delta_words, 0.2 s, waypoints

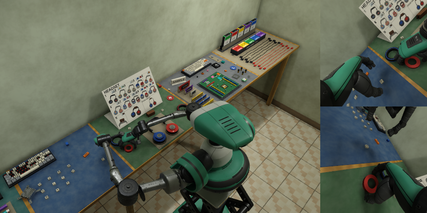R -211 1408 1067, 1 100 1, -100 1 5, 69, tips 15 4 124, 24 89 125, 6 89 125, -10 40 66, -21 39 60. L -330 1292 982, 1 100 1, 45 0 -89, 69, tips 15 -5 124, 23 -89 125, 7 -89 125, -10 -40 66, -22 -39 59. Base. Camera 1426, 0 70 72, 100 0 0

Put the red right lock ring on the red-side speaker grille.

R down 1 tipaway 0 close 5t500504500i500496500m500497500r500500500l500500500 L right 0 open 1t501500500i500500500m500500500r500500500l500500499 B500500500
